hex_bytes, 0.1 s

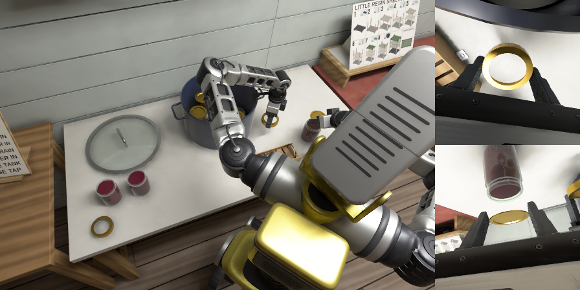R 433 785 696, -12 74 66, -98 0 -18, 64. L 244 835 746, 0 100 0, 34 0 94, 73. Base. Camera 931, 1 81 58, 100 -2 0

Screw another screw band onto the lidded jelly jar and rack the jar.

8447FD8518028117FD73380080080080080080069E800800800
